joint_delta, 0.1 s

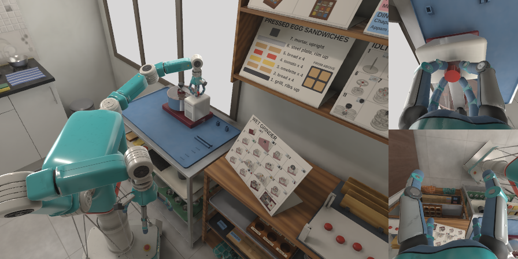R joints 12 147 8 108 -31 87 110, 315 -366 336, 0 0 -100, 0 100 0, 126, tips 0 -73 123, 72 0 123, 0 72 123, -72 0 123. L joints 93 77 -78 55 -80 100 -106, 526 553 216, 2 0 -100, -25 -97 0, 34, tips 0 24 123, 23 0 123, 0 -24 122, -25 0 123. Torso joints 358. Base. Camera 443 -835 1035, 4 78 -63, 100 -5 0

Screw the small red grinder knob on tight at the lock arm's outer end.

Ri500500500r500500500 L503499496497502500804502t500500500i503500500m500498501r499500500 B500500500
